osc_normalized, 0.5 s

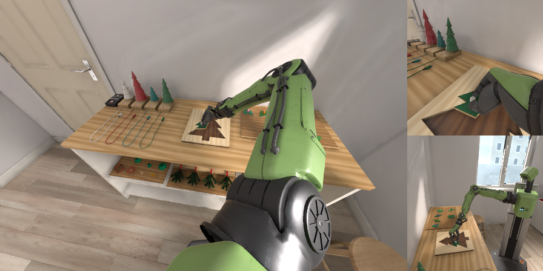R 515 -520 33, 32 37 -87, 74 -67 -1, 3, tips 16 35 124, 16 60 125, 6 45 62, -10 43 55. Base. Head -49 46. Camera 103 -61 561, 46 -52 -72, -75 -66 0

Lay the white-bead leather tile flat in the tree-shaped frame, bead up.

[-0.001, -0.001, 0.043, 0.038, -0.021, 0.040, 0.74, -0.007, -0.071, 0.007, -0.008, 0.067, 0.008, 0.000, -0.007, 0.031, 0.000, -0.010, 0.024, 0.000, 0.000, 0.000, 0.000, 0.000]
